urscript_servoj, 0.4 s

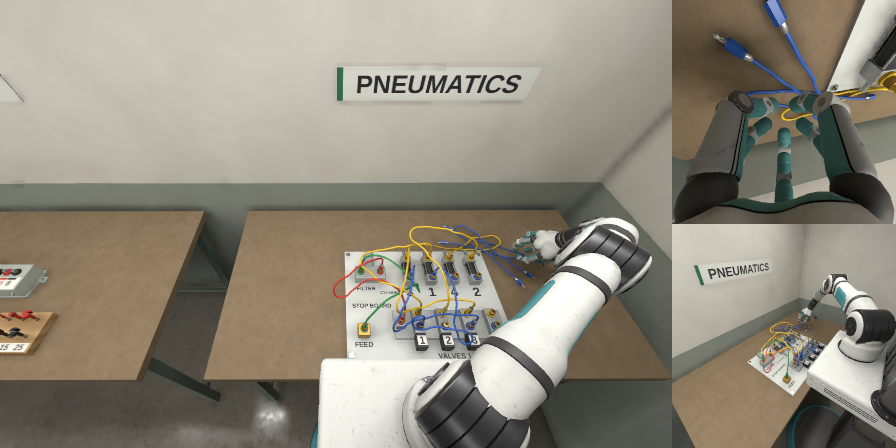R joints 51 74 51 30 54 -103, 593 -496 87, 36 21 -91, 75 51 42, 32, tips 0 -24 146, 23 -8 146, 14 20 147, -14 20 147, -23 -7 147. Torso joints 842. Base. Camera 18 183 934, 64 0 -77, 0 -100 0
servoj([0.8917, 1.2908, 0.8973, 0.5293, 0.9497, -1.7936])
rq_move(203)
set_thumb([0.000, -0.024, 0.146])
set_index([0.023, -0.008, 0.146])
set_middle([0.014, 0.020, 0.147])
set_ring([-0.014, 0.020, 0.147])
set_little([-0.023, -0.007, 0.147])
set_torso([0.842])
set_base([0.000, 0.000, 0.0000])

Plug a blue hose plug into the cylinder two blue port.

servoj([0.7764, 1.3765, 0.6504, -0.0635, 1.1020, -1.4871])
rq_move(202)
set_index([0.023, -0.008, 0.147])
set_base([0.000, 0.000, -0.0001])
